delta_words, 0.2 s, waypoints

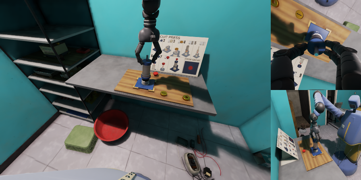R 73 268 564, 2 100 0, -100 2 -8, 50, tips 0 -37 176, 15 35 178, -15 35 178. Base. Camera 472, 0 68 74, 100 0 0

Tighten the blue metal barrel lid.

R up 1 near 1 cw 26 close 15t500525493i500482496m500481495 B500500500
